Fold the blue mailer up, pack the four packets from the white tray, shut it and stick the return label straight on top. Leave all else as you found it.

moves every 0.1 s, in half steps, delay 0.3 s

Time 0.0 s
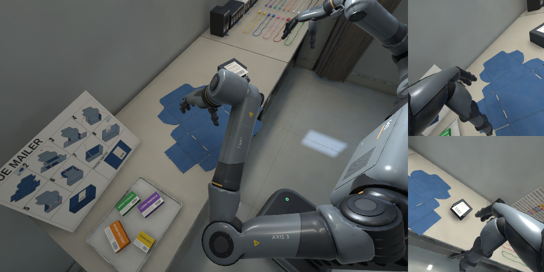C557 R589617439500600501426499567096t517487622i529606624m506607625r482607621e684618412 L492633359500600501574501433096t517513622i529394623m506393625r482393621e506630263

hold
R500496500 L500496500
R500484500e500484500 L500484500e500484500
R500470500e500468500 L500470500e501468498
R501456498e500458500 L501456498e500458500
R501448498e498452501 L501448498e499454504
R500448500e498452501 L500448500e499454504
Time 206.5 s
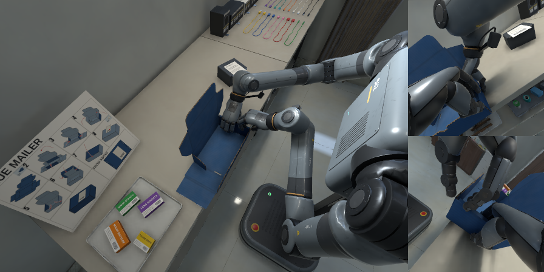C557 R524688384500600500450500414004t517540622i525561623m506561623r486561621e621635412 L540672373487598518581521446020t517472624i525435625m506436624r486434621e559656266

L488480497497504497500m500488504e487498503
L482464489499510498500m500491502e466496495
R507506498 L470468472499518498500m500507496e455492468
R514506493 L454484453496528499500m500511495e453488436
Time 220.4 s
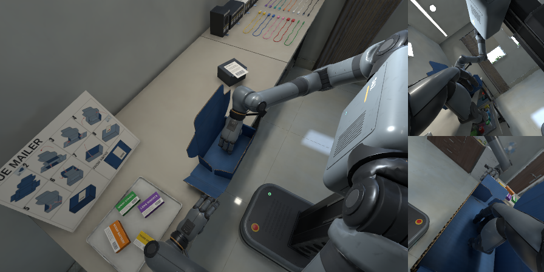C557 R522688360502600503447504415031t517528623i527584627m506567626r486565621e616640407 L497690291545570556459572443063t517493624i527414625m506414625r484414621e533634224

Ri499488499
Ri499490498
Ri499492498
Rt500494500i500501499m500506500r499506500 L504504493500496500500
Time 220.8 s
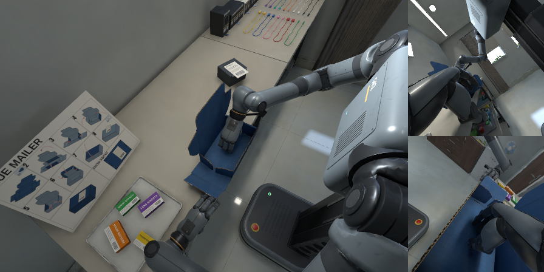C557 R521687360502600503447503415025t517528624i526574626m506566625r486565621e616640407 L497690291545570556459572443063t517493624i527414625m506414625r484414621e533634224

Rt500489500i501510499m500511500r499511500 L510510476498490499500m500499500
Rt500484500i502517500m500516500r499515500 L513518464498484501500
Rt500482500i502518500m500517500r498517500 L514524460497480503500
Rt500484500i501516501m500516500r499515500 L511524459495476503500
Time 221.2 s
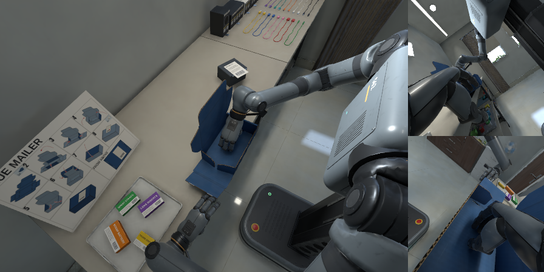C557 R522687360502600503447504416026t517525624i525567625m506568625r486568621e616640407 L497691290544570556461571442063t517493624i527414625m506414625r484414621e534634224

Ri501510500r499511500 L504520462492474500500
R502502501502500499500 L499504465485474500500m500501500
R506506502505500495500 L495478472480480499500
R508496500 L492454483478486496500
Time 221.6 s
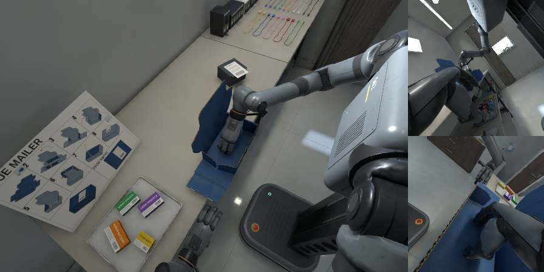C557 R522687360502600503447504416067t517505624i527589625m506589625r484588621e616640407 L499696282534573560470569434063t517493624i527414625m506413624r484414621e542632217

R506474500 L492440500476488496500e508442454
R499444498498498499500 L490444524479492494500
R496422493498496501500 L483468549483494494500
R488420482497496503500 L475490564487494493500
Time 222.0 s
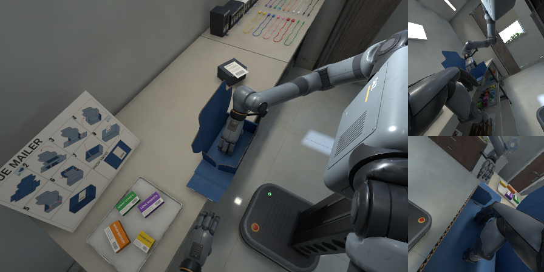C557 R523687360504600506447507416073t517502624i528592625m506592625r483592621e616639407 L498690276527581553481558421063t517493624i527414625m506414625r484414621e549625208

R477432463496498501500 L474504568491496494500
R467454444496498501500 L479516557495498497500
R460484430498498501500 L489532532496498499500
R455500420498500501500 L498536514
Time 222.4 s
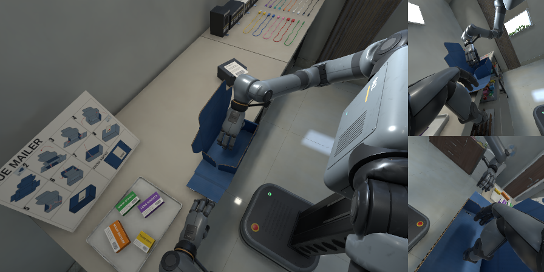C557 R520669356502600503448504414073t517502624i528592625m506592625r483592621e610637409 L493684289529585543488548413063t517493624i527414625m506414625r484414621e542621207

R455504420497500503500 L501528504e495510511
R460508430497500503500 L500522500e496506507
R473520454 L502520501e498508508
R486524476498500501500 L502516501e498508506
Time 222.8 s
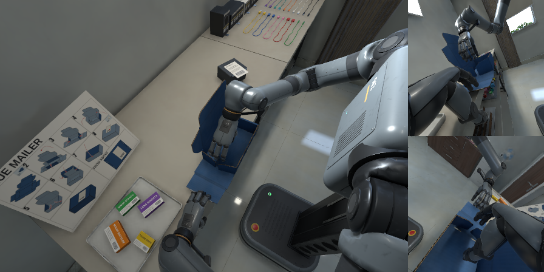C557 R511667339501600501449502414073t517502624i528592625m506592625r483592621e597638402 L491691294529586542490546412063t517493624i527414625m506414624r484414621e540625212

R496514493 L501512502m500500501
Lm500501501
hold
hold
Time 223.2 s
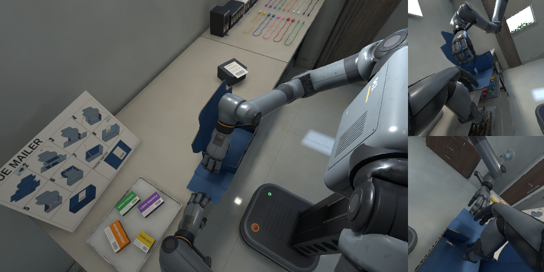C557 R507671332501600500449501414073t517502624i528592625m506592625r483592621e592639397 L491693293529586543489547413063t517493624i527414625m506412624r484414621e540626212

R508520519 Lm500502502
R516540533500498500500
R520546536502496499500 Lm500503502
R515542531505498497500
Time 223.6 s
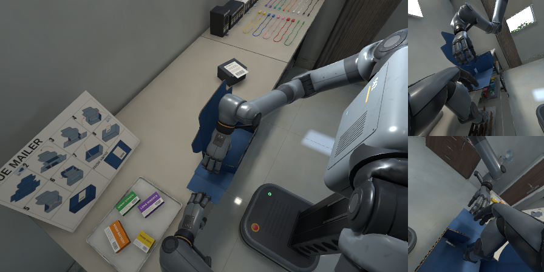C557 R507671332500600500449500414073t517502624i528592625m506592625r483592621e593639397 L491693294529585543489548413063t517493624i527414625m506412624r484414621e540626213

R513534528508500494500
R515522531512500493500
R518512534515500491500
R518508534515500491500
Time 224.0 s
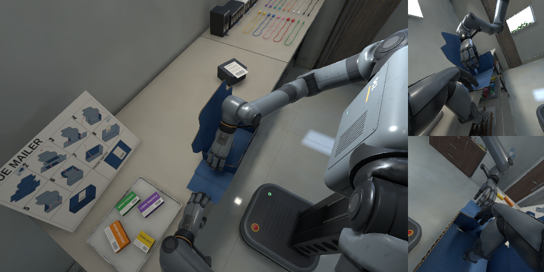C557 R512681340502600504450504413073t517502624i528592625m506592625r483592621e599640400 L491693294529585544489548413063t517493624i527414625m506413624r484414621e540626213

R516504533515500491500i500499500 Lm500503501
R515502531515500491500
R510508523512500493500r500499500
R506514516508500494500
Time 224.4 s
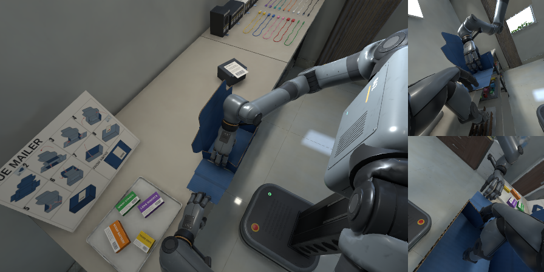C557 R516683348508599515451517414073t517502624i528592625m506592625r483592621e600638404 L491693294529585544489548413063t517493624i527414625m506413625r484414621e540626213

R504518509
R501520504
R499522502
R499524502i500499501 Lm500503501
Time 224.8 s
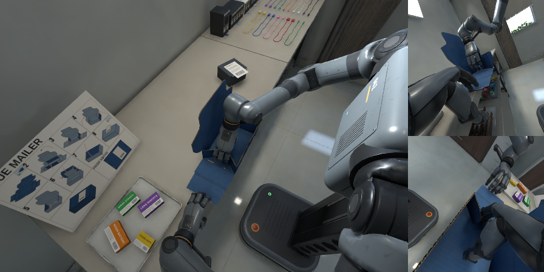C557 R518684352512597521452524416073t517502624i528592624m506592625r483592621e600637405 L491693294529585544489548413063t517493624i527414625m506413625r484414621e540626213

R499526504
L500512500
R500524506505500495500i500503500m500504500 Lm500503501
Ri500504500
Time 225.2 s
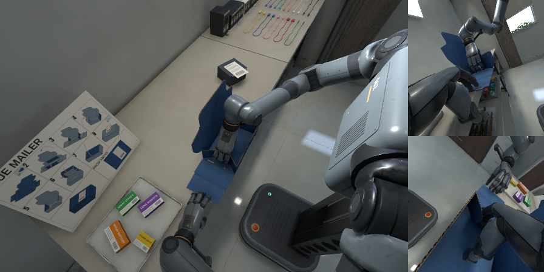C557 R518686351510598519452522415070t517502624i527589625m506589624r483591621e600638404 L491693294528585544489548413063t517493624i527414625m506413625r484414621e540626213

Ri500505500 L500510500m500504501
Ri501506500m500505501 L499502498
L500494492498500499500
Ri501507500 L510488470509498504500
Rm500505501 L521488450522494510500m500501499
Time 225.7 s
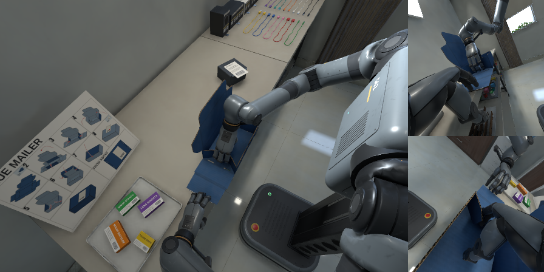C557 R518686351510598518452521415070t517502624i527588625m506590624r483591621e600638404 L491693294528585544489548413063t517493624i527414625m506413625r484414621e540626213

Ri501508499 L536506449528490511500m500498499
L544528460532488512500m500497499
Ri501509499m500505501 L541552484530488510500
Ri501509499 L535568507527488509500e539548533
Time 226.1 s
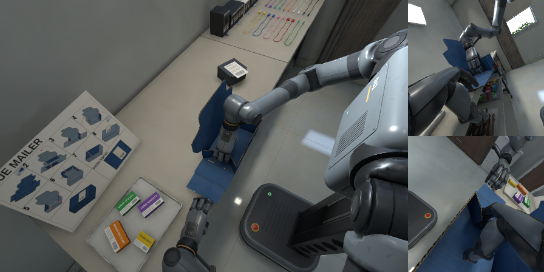C557 R518686351510598518452521415071t517502624i527588625m506590624r483592621e601638404 L494690288524583550489554416061t517493624i527414625m506417626r484414621e546625209

Rm500506501 L533558533519492507500e525540531
Ri501510499 L529530549508498502500
L513486538502510501500
L501452521500522500500
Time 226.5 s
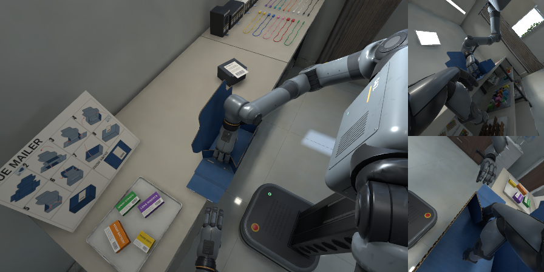C557 R518686351510598518452521415071t517502624i527589625m506591624r483592621e600638404 L503700284511571569491570429063t517493624i527414625m506414625r484414621e559633212

Ri501511498m500506501 L490452508496530499500
L485466502495534497500
Ri501511498 L481478501495536497500
L482484504494536498500
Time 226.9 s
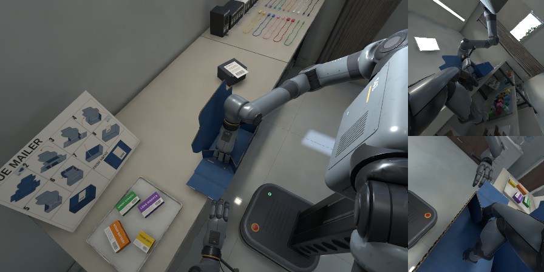C557 R518686351510598518452521415072t517502624i527589625m506591624r483592621e600638404 L508696292517569571483573434063t517493624i527414625m506414625r484414621e557634213

Ri501510499 L481488510494534498500r500499500e436494525
L478490519497528497500e438498531
L473496532499520496500
R501524504m500506501 L475500541502510494500
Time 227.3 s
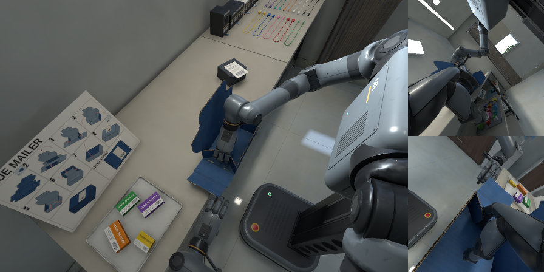C557 R518686351510598518452521415072t517502624i528591624m506591624r483592621e601638404 L506692292533571562468571437063t517493624i527414625m506414625r484414621e547633215

L484502531503504497500
hold
hold
R501524502
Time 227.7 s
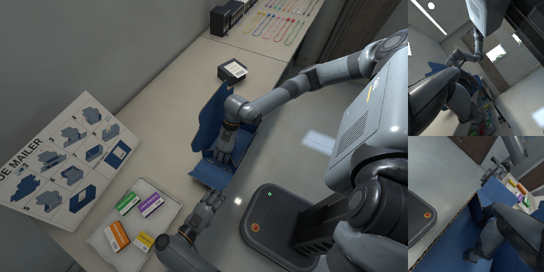C557 R517686351510598518452521415073t517502624i528592625m506592624r483592621e601637404 L502690297544570556460571442063t517493624i527414625m506414625r484414621e536634223

Ri501507499 L497502503m500499500
Rm500505502 L499498518
L501496537499502502500
Ri501507499 L505490543
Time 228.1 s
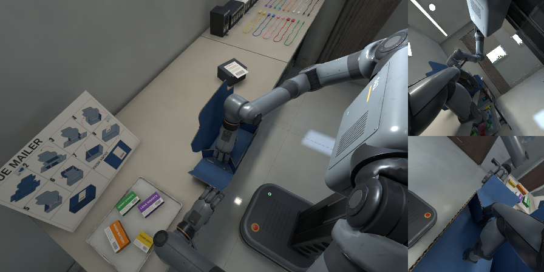C557 R518686352510598518452521415074t517502624i528593625m506592624r483592621e601637405 L501690299545569556460572443063t517493624i527414625m506414625r484414621e535635224

Ri501506499m500505501 L511484544500502500500
L516484543
L516488541
Ri501505499 L517492539m500498500
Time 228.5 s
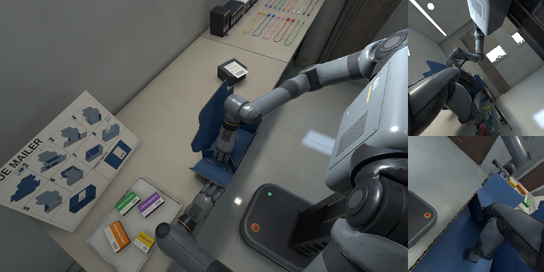C557 R517686351510598518452521415073t517502624i528593625m506591625r483592621e601638404 L503688306545570556459572443062t517493624i527414625m506414624r484414621e535636226

L517496539
Rm500505502 L516498533e499502502
L512498526
R503524505i500504500 L505498514
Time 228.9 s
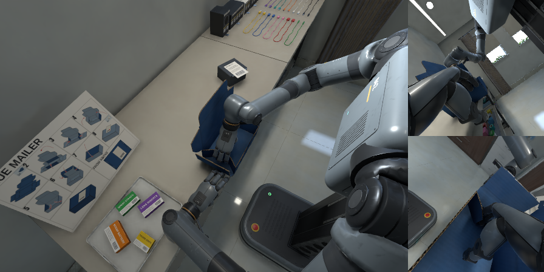C557 R517686351510598518452521415073t517502624i528593624m506591624r483592621e601638404 L507685314545570556459572444063t517493624i527414625m506414624r484414621e536638227

L497502503
Rm500506502 L489504487
L482506473m500499501
Ri500503500 L478508465
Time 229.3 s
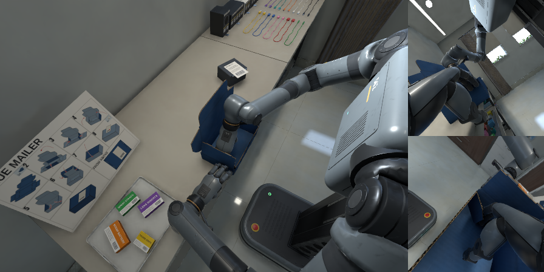C557 R517686351510598518452521415073t517502624i528593624m506591624r483592621e601638404 L509685319545570556459572444063t517493624i527414625m506414624r484414621e536638227

L476508465
L476510465
Ri500502500 L479514468
L487510480m500500499
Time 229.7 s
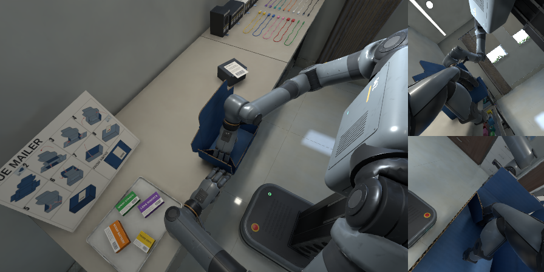C557 R517686351510598518452521415073t517502624i528593625m506591625r483592621e601638404 L506685313545570556459572444063t517493624i527414625m506413625r484414621e536637226

Lm500501499
Ri500502500m500507501
hold
Ri500501500
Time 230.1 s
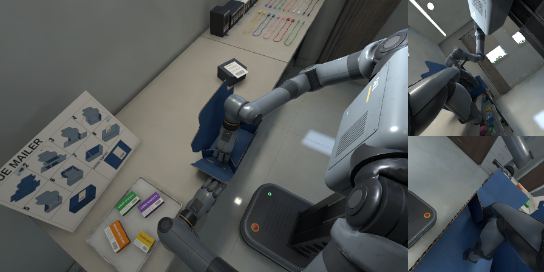C557 R517686351510598518452521415073t517502624i528592625m506591625r483592621e601638404 L503687307545570556459572444063t517493624i527414625m506413625r484414621e535636226

hold
L497502503
hold
Ri500500499m500507501
hold
Ri500499500 L498500501
R503524505m500508501
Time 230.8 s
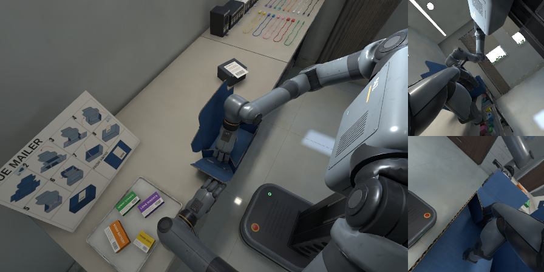C557 R517686351510598518452520415073t517502624i528592625m506591625r483592621e601638404 L503687307545570556459572444063t517493624i527414625m506414624r484414621e535636226

R503520505 L498502501
R502516507
R503510505
R503506505i500498501
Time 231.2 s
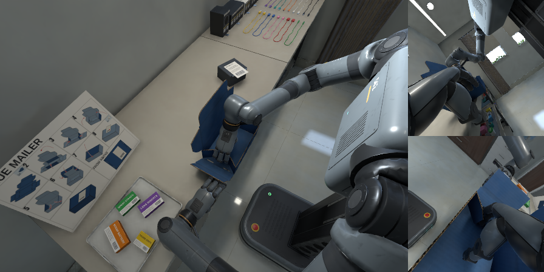C557 R517686351510598518452521415073t517502624i528592624m506591624r483592621e601638404 L503687307545570556459572444063t517493624i527414625m506414624r484414621e535636226

R499504498i500497501 L499500502
R493504488
R487502478
R486496476i500499500m500506501
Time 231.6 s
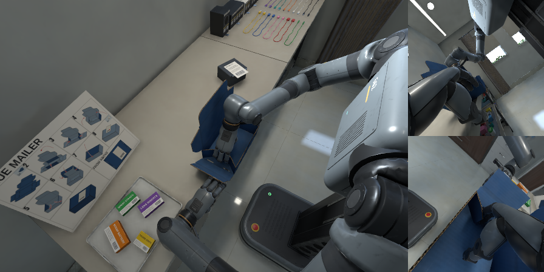C557 R518686352511598519452522415074t517502624i528593625m506593624r483592621e600637405 L503687307545570556459572444063t517493624i527414625m506414624r484414621e535636226

R487476478500502500500i500500499m500505501
R491446487498504501500m500502500e486498496
R501432504i500501500m500495499
R516438527498502499500m500494499
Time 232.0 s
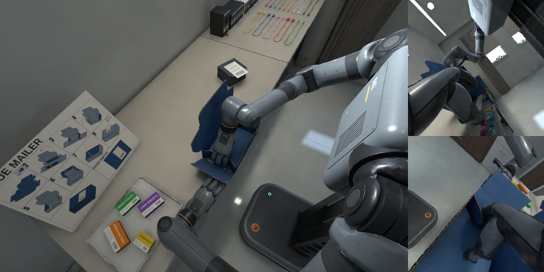C557 R515685348512597521452524416075t517502624i528590625m506597626r483592621e596637402 L503687307545570556459572444063t517493624i527414625m506414624r484414621e535636226

R528460551500502500500
R539486574502502499500
R541516579503500497500m500499500
R536546567
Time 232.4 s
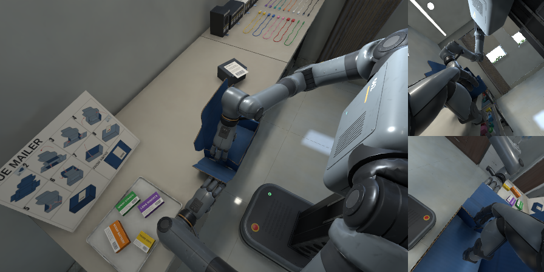C557 R516671350511598519450522416074t517502624i528591625m506593625r483592621e599635406 L503687307545570556459572444063t517493624i527414625m506414624r484414621e535636226

R527560548502500499500
R515556531
R507544514
R503534505
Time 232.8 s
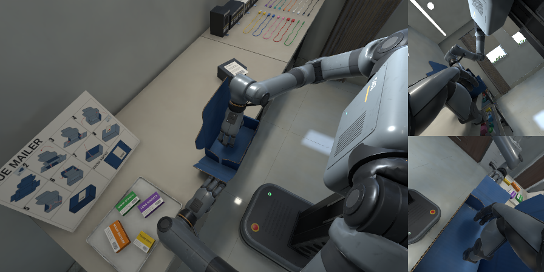C557 R524675364513597520450524417073t517502624i528591625m506592625r483591621e608634412 L503687307545570556459572444063t517493624i527414625m506414624r484414621e535636226

R502528501
R500528500
R501530502
Ri500503500
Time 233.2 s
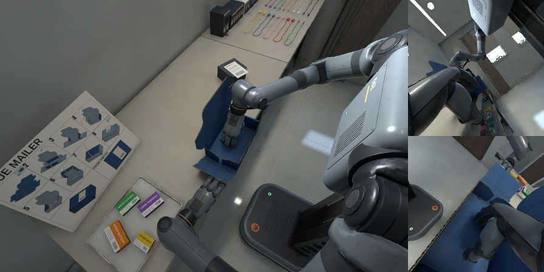C557 R526685369513597521450525417073t517502624i528591625m506592625r483591621e613635411 L503687307545570556459572444063t517493624i527414625m506414624r484414621e535636226

Ri500505500m500503500
Ri501506500m500504500
Ri501507500m500505501
R504520507t500505500i500496500m500496501r500495500 L501502504500498500500
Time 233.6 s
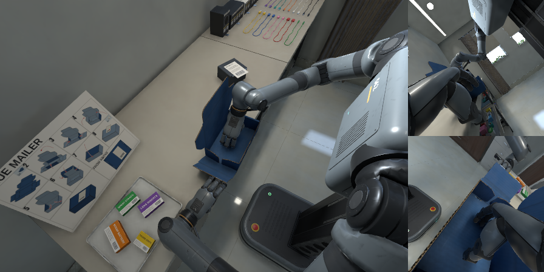C557 R526686368511598519450521416069t517502624i527587625m506589624r483591621e613636411 L503687307545570556459572444063t517493624i527414625m506414624r484414621e535636226

R505508505t500510500m500495500r501490500 L508502508500496500500
R506500510505500495500t500505500m500495500r500495500 L513504514500496500500
R509490521501498498500t500504500i500495500m500495500r500495500 L516502517500496500500
R512490526497496503500t500501500i500499500m500500501r500497500 L515500512
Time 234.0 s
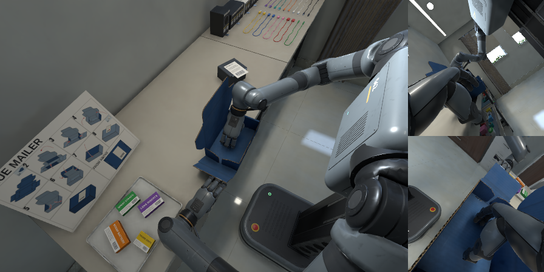C557 R526686368511598518450521416067t517504624i527587625m506589624r484589621e613636411 L504687308544570556459572443063t517493624i527414625m506414624r484414621e536637225

R513498528495496505500t500510500i500495500m500497500 L509500504500498500500
R508508523495496503500t500501500i500498500
R504518509t500507500i500495500
R499524502t500498500i500501500
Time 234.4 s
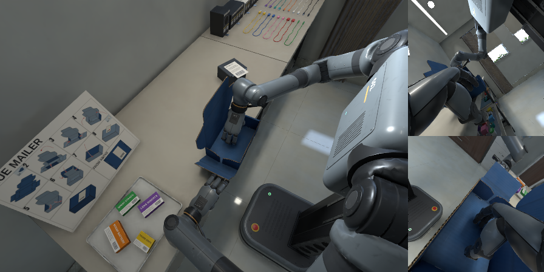C557 R527685372510598518451521415057t517510624i527583625m506584625r484583621e616634413 L506688310543570557461572443063t517493624i527414625m506414624r484414621e538637224

R500524500i500501500
R501528504
Ri500505501m500502501 L498502501
R502526507i501507502
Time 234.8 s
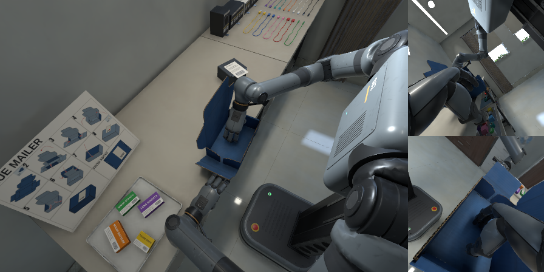C557 R528687374508599515452517414047t517515624i526578624m506580624r484581621e618634413 L507688310543569558461572442063t517493624i527414625m506414624r484414621e539637224

Ri501508502m500504502
Ri501510502m500505502
Ri501511501 L501494511498498501500t500495500i500505500m500506500r500505500
Ri501512501m500506502 L507482527495496503500t500490500i499511500m500511500r501511500e501490488
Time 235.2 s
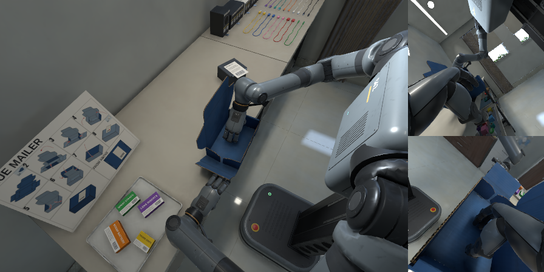C557 R528687373507599514452515413047t517513624i526575624m506578624r484581621e618634413 L507688310543569558461572443063t517493624i527414625m506414624r484414621e539637224

Ri501513501 L506472539493498504500t500489500i499512500m500512500r501512500
Ri501514501m500506502 L501468544490498508500t500490500i499512500m500511500r501512500
Ri501514501m500507502 L497470545488498507500t500491500i499506500m500505500r500505500
Ri501515501 L497470545488500507500t500497500i500504500m500504500r500504500
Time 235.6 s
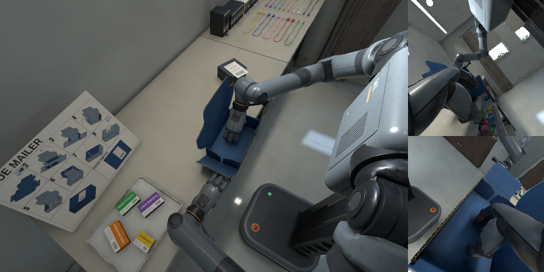C557 R528687374507599514452515413048t517513624i526576624m506579624r484581621e619634413 L508685313541572557460570440049t517487624i526421625m506422624r485421621e538636223

Ri501516501 L494470546495496505500t500497500
Ri502516500m500507502 L494474548501488502500t500498499i500503499
Ri502517500 L489478551506484502500t501491498i500505499m500502500
L481482549506488500500t500499500i500499500m500499501
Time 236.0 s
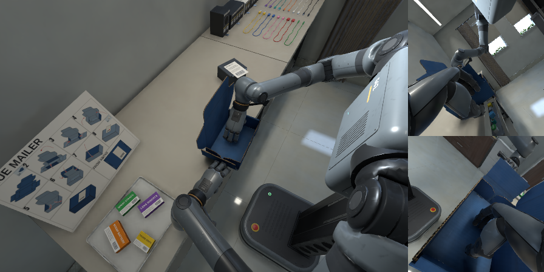C557 R528687374507599514453515413049t517513624i526577625m506580624r484581621e619634413 L509679322537578551457563435032t517478624i526430625m506430624r485429621e536634223

Ri502518500 L484490545507492498500m500498501
Ri502518499m500507501 L493502544505496497500m500496501
Ri502519499 L504508538505498497500t500501500i500499500
L509510536505498497500
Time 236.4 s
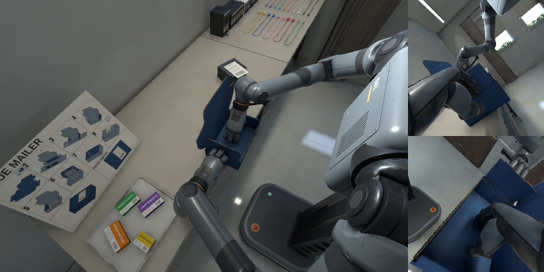C557 R528687374507599514453515413050t517513624i526578625m506581625r484581621e619634413 L507673332531577556462564433023t517473623i525433624m506433624r485430621e535636225

Ri502520500 L510510532i500495502
R501528502 L505510520i500494502m500495502
Ri502521499m500507502 Li500499500m500495502
Ri502521499
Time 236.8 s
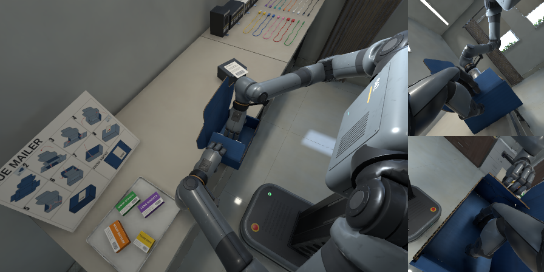C557 R528687374507599514453516413050t517513624i526578624m506580624r484581621e619634413 L507673339531574560465568435026t517476623i525434624m506433623r485430621e535639230

Lm500497501
Ri502521499 L498510501493500502500t500501500m500497501r500499500e489492495
R500528500 L498516506483500508500i500499500
Ri502522499 L502518509474502512500
